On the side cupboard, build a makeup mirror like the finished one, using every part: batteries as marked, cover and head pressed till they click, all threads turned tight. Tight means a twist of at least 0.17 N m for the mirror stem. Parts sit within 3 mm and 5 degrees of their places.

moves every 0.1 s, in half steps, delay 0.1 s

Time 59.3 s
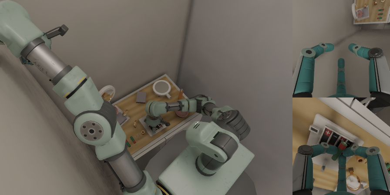C559 R504807377500600500417500444011t500482633i508508631m491508631e574757386 L417626359487589543583534456039t500528647i524486646m476486647e465619299

R504514496507502504500
R503518497506502503500
Rt500502499i501498499m498498500
Rt500499499i506501500m493501501
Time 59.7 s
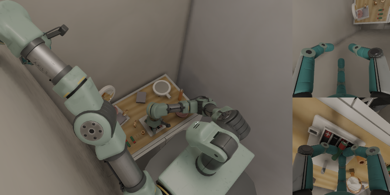C559 R505809377498600503416500445011t500482633i508508631m491508631e575758384 L417626359487589543583534456039t500528647i524486646m476486647e465619299

Rt500496500i510503501m490503502
Rt500496500i510504502m491504502
Ri506503501
Rm498501500
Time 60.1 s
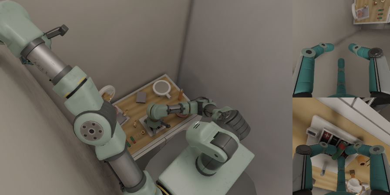C559 R505810377498600503416500446024t500479632i516510632m483510632e575759383 L417626359487589543583534456039t500528647i524486646m476486647e465619299

Ri501500500
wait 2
R504486501499500499500
R508478503e500492508
R516478510497500497500e506490511
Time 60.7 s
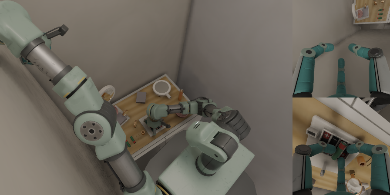C559 R505810377498600503416500446028t500478632i519511632m481511632e575759384 L417626359487589543583534456039t500528647i524486646m476486647e465619299

R521488513494500497500
R520500511
R514512509496500499500
R507518501
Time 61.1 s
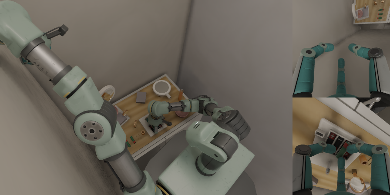C559 R508808379500600501416500446028t500478632i519511632m481511632e577757385 L417626359487589543583534456039t500528647i524486646m476486647e466619299

R503522500
R503520497m499500501
R504516499
Ri501501502m498500503
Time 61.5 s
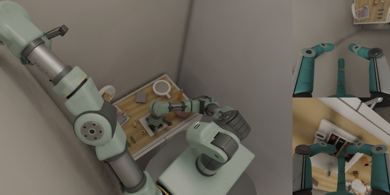C559 R508810379499600500416499446027t500478632i518510631m482511631e578758384 L417626359487589543583534456039t500528647i524486646m476486647e465619299

Ri501501503
hold
Ri502502504m498500504
R504502499t500499500m497500504
R504488499501500499500i503502504m496500504
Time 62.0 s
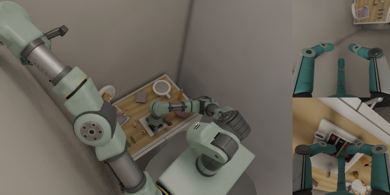C559 R508810379499600500416499446027t500478632i518510631m482511631e578758384 L417626359487589543583534456039t500528647i524486646m476486647e465620299

R494478491506500506500t500501500i502501502m498500502
R476476479510500518500t500501500i502501502m498500502
R448476462515500530500i500500499m501500500
R420482442520500540500m501500499e478544443
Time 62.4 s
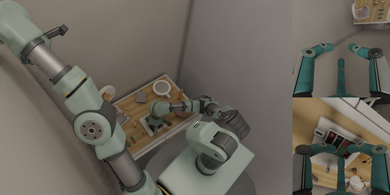C559 R506808378494600503416497445030t500478632i520512634m480511634e578758385 L417626360487589543583533456039t500528647i524486646m476486647e465620299

R394488427518498535500i499499499e441548432
R376496417510498518500e397540430
R370504420499498496500
R373510429487500473500
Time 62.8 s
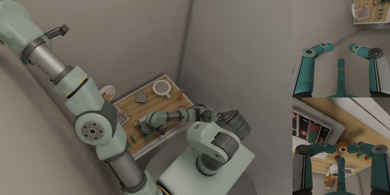C559 R489807367478597510418488444028t500478633i519511633m481511633e571765375 L418625359487589543583534456039t500528647i524486646m476486647e465619299

R394516441483500463500
R422520456483498466500
R456520470487498476500
hold
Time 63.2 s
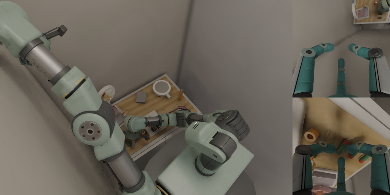C559 R472810358496600502417498445028t500478633i519511633m481511633e545762368 L416626359487589543583533456039t500528647i524486646m476486647e465620299

R496504493497500494500
hold
hold
hold
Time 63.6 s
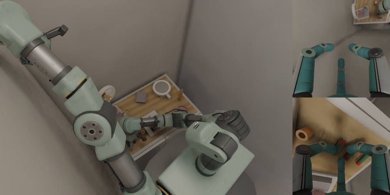C559 R471811357500600500417500444028t500478633i519511633m481511633e540761366 L417625359487589543583534456039t500528647i524486646m476486647e466619299

R500508500
R501518501t500504500i496498500m504498500
R503526500t500505500
R504526501i495498500m505497500
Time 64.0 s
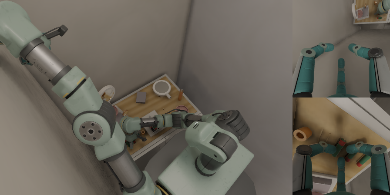C559 R471813357500600500417500444024t500480633i517510633m483510633e540761366 L417626359487589543583533456039t500528647i524486646m476486647e465619299

R503518500501502501500t500504500i495497500m505497500
Rt500499500i496497500m505497500
Ri496497500m505497500
Ri495497500m505497500
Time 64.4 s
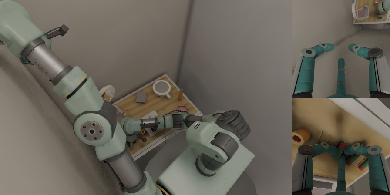C559 R471816357500600500416500445016t500481632i512507633m488507633e540762365 L418625359487589543583534456039t500528647i524486646m476486647e465619299

Rm504497500
Ri496497500m504497500
Ri496497500m504497500
Ri496497500m504497500
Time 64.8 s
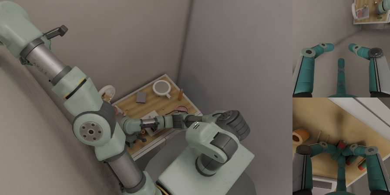C559 R470816357500600501416500445010t500480633i508505633m492505633e540762365 L417626359487589543583534456039t500528647i524486646m476486647e465620299

Rt500502500i499499499m501499499
Rt500504498i497498497m503498497
R507496499t500506497i495497495m505497495
R510480501501500504500
R521466507507500516500
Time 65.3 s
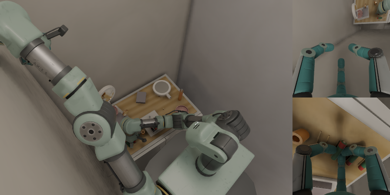C559 R471816357500600501416500445009t500480632i507505632m493505633e540762365 L417626359487589543583534456039t500528647i524486646m476486647e465620299

R537458517515500533500
R562460529524500547500
R585462540531500557500
R604464551528500554500
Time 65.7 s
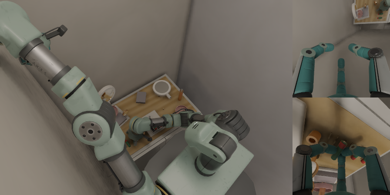C559 R476810361482598510417490445009t500480632i507505632m493505633e551765368 L417626359487589543583533456039t500528647i524486646m476486647e465619299

R617466561521498541500
R621470568508498517500
R617478570493498487500
R604486566480500460500
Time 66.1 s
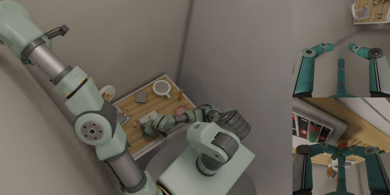C559 R494805371463591519421480443009t500480632i507505632m493505633e580765375 L418625359487589543583534456039t500528647i524486646m476486647e465619299

R590494557472500443500
R569502547472500443500
R549508533475500452500
R532510519482500467500
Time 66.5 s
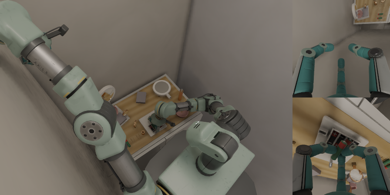C559 R509805380489599506417494444009t500480632i507505632m493505633e585756387 L417626359487589543583533456039t500528647i524486646m476486647e465620299

R517506509
hold
hold
hold
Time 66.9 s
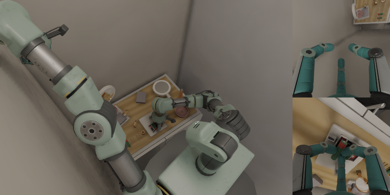C559 R513807382499600500417499445009t500480632i507505632m493505633e582752390 L417626359487589543583534456039t500528647i524486646m476486647e465619299

R500498497
hold
hold
hold
R501498496
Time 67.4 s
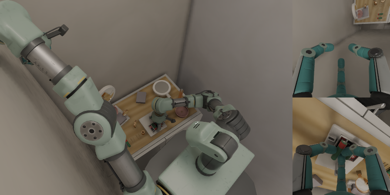C559 R513807382500600500417500445009t500480632i507505632m493505633e582752390 L417626359487589543583534456039t500528647i524486646m476486647e465619299

hold
hold
R501498499
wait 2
R497506500501500499500
R494512500
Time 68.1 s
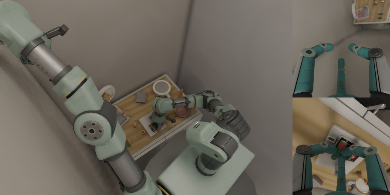C559 R513807382500600500417500445009t500480632i507505632m493505633e583752390 L417626359487589543583534456039t500528647i524486646m476486647e465619299

R494518500503500500500e490516484
R497516500
R499512499t500503499i499499498m501499498
R501504499t500500499i506503499m494503499
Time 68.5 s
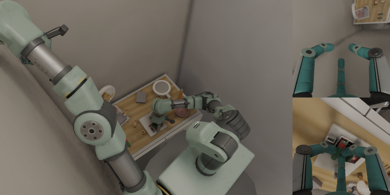C559 R512810382500600501417500445009t500480632i507505632m493505633e582754388 L417626359487589543583534456039t500528647i524486646m476486647e465619299

Rt500498500i511505500m488506500
Ri512505501m488505501
hold
hold
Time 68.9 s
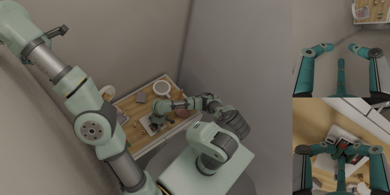C559 R512811383500600501417500445023t500479632i516509632m484509632e582755388 L417626359487589543583534456039t500528647i524486646m476486647e465619299

Ri501501500m499501500
hold
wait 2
R501486499
R507476501
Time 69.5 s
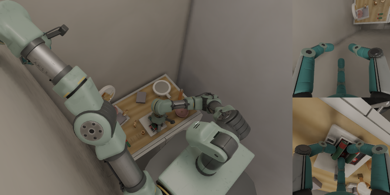C559 R512811383500600501417500445029t500478632i519511633m481511633e582755388 L417626359487589543583534456039t500528647i524486646m476486647e465619299

R516476507499500499500
R524484510
R523500509
R517510506
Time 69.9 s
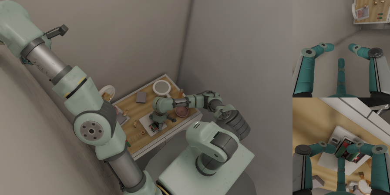C559 R514808384500600501417501445029t500478632i519511633m481511633e584753390 L417626359487589543583534456039t500528647i524486646m476486647e465619299

R511520503
R507522501500500500500
R504520499m500500501
hold
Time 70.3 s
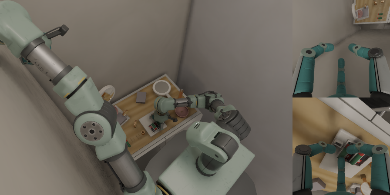C559 R516810385500600500417500445027t500478632i518511631m482511631e586753389 L417625359487589543583534456039t500528647i524486646m476486647e465619299

Ri501501502
Ri501501503m499501503
Rm498501503
hold
R503502497t500499500i501502504m497502504
R501486496500500500500i502502504
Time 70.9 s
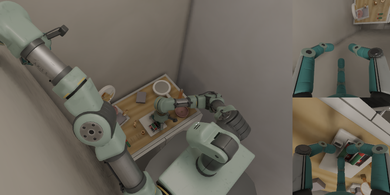C559 R516810385499600500417499445027t500478632i519510631m482510631e586753389 L417626359487589543583534456039t500528647i524486646m476486647e465620299

R493474490497500508500t500500501i501502503m498501503
R475468480491500523500t500501500e514506492
R452468466486500540500i500500499m500500499e523522475
R431476450481500555500m501500499
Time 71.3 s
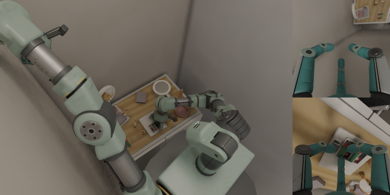C559 R515808384495600498417495445030t500478633i520512634m480511634e587753389 L417626359487589543583533456039t500528647i524486646m476486647e465620299

R410484437480500559500
R393492429484500555500
R380496424488500540500
R372502419496500518500e396548443
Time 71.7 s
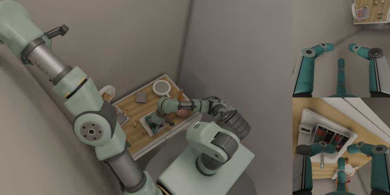C559 R501805375466593488423465447029t500478632i519511633m481511633e590759382 L418625359487589543583534456039t500528647i524486646m476486647e465620298

R370506417503500494500e349532453
R370510417510500470500e308512457
R379512423516500453500e285486459
R391514430521498442500e278464452
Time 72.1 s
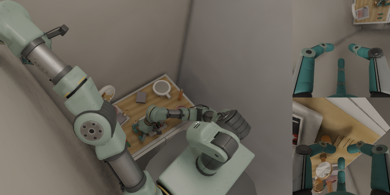C559 R480806362464592487424463447029t500478632i519511633m481511633e570766373 L417626359487589543583534456039t500528647i524486646m476486647e465620299

R411516444521498445500
R437518459520498455500
R463516474513500470500
R485510487507500484500
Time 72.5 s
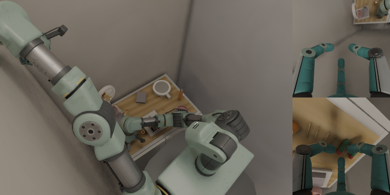C559 R465810353493600497417493444029t500478632i519511633m481511633e538760365 L417626359487589543583534456039t500528647i524486646m476486647e465619299

hold
hold
hold
hold
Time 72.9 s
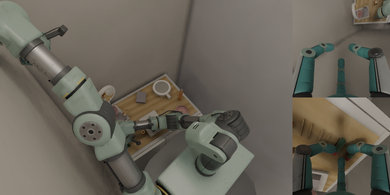C559 R463812351500600500417500444029t500478632i519511633m481511633e532758363 L417626359487589543583534456039t500528647i524486646m476486647e466619299

hold
hold
R501508499
R503518500t500504500i496498499m504497499
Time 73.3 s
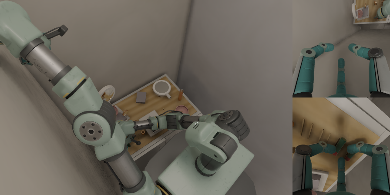C559 R463812351500600500417500444029t500478632i519511633m481511633e532758363 L417626359487589543583534456039t500528647i524486646m476486647e465619299

R503524500i495497499m505497499
R503524500t500504500i496497500
R503516500t500501500i496498500m504498500
Rt500498500i496498500m504498500
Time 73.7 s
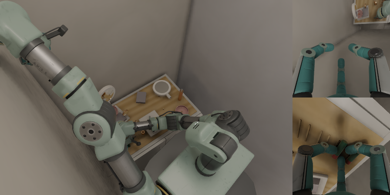C559 R463815352500600500417500444020t500482632i516509632m485509632e532759362 L417626359487589543583534456039t500528647i524486646m476486647e465619299

Ri496498500m504498500
Ri496497500m504498500
Ri496497501m504498501
Rm504497501
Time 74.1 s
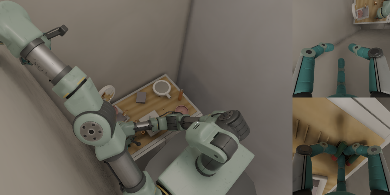C559 R462816351500600500417500444015t500480632i511507632m489507632e532759362 L417626359487589543583534456039t500528647i524486646m476486647e465619299

Ri496497500m504497500
Ri496497500m504497500
Ri496497500m504497500
Ri498498500m500499500
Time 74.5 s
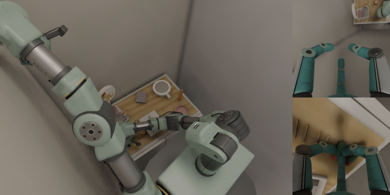C559 R462816351500600500417500444010t500479632i508505633m493505633e532759361 L417626359487589543583534456039t500528647i524486646m476486647e465619299

R507496501t500504499i498498498m502498498
R508484503503500503500t500506497i495497495m505497495
R517474509506500514500
R531468514513500530500t500507497i494496496m506496496
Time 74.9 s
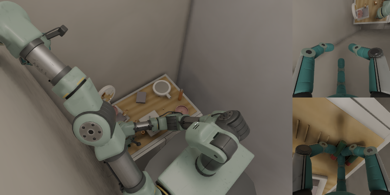C559 R463816352500600500417500444009t500479633i507504633m493504633e533759362 L417626359487589543583534456039t500528647i524486646m476486647e465619299

R552468524518500547500t500506498
R575470533522500560500
R595468544522500560500
R611466556518500550500
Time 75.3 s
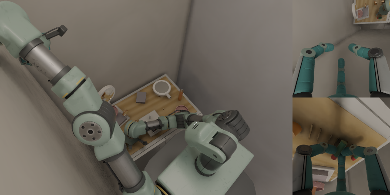C559 R468811355478597509418487444009t500480633i507505633m493505633e549764367 L417626359487589543583533456039t500528647i524486646m476486647e465619299

R616466563508500523500
R614470567494500489500
R600480561485500459500
R585490554478500440500
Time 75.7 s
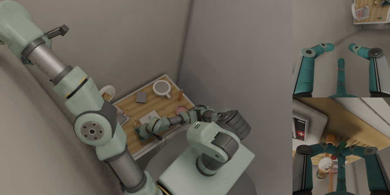C559 R486806365462591515422477443009t500480633i507505633m493505633e574764376 L418625359487589543583534456039t500528647i524486646m476486647e465620299

R562498543476500439500
R545504531480500449500
R528508520485500465500
R516504507492500480500
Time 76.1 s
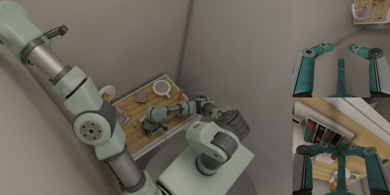C559 R499806373491600504417495444009t500480633i507505633m493505633e572756386 L417626359487589543583533456039t500528647i524486646m476486647e465620299

hold
hold
R501498499
hold
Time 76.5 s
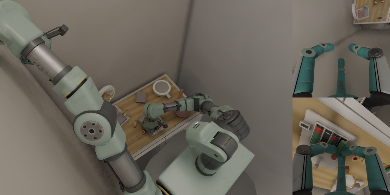C559 R501807374500600500417500444009t500480633i507505633m493505633e570755388 L417625359487589543583534456039t500528647i524486646m476486647e465619299

hold
R499500499
R499504499500498497500
R497508497
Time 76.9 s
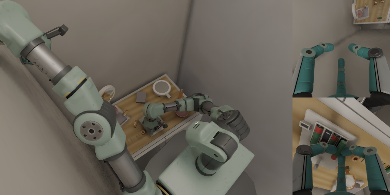C559 R501807374500600500417500444009t500480633i507505633m493505633e570755387 L417626359487589543583534456039t500528647i524486646m476486647e465619299

R499510499t500504498i496496497m505497497
Rt500501499i499499499m502499499
Rt500499500i501500500m499500500
Rt500498500i502501500m498501500
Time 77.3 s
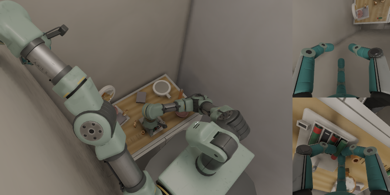C559 R500809374501600500417501444009t500480633i507505633m493505633e569755387 L417626359487589543583534456039t500528647i524486646m476486647e465619299

Rt500497500i503502500m496502500
Rt500494500i509505500m491505500
Rt500496499i510506499m489506499
Rt500500499
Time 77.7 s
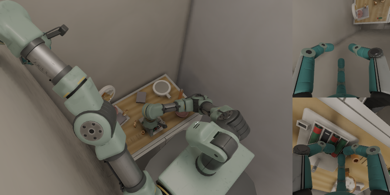C559 R500809374501600500417501444021t500475633i513508633m487508633e569755387 L417626359487589543583534456039t500528647i524486646m476486647e465619299

Rt500504500i505502500
hold
Rt500502500i501500500
hold
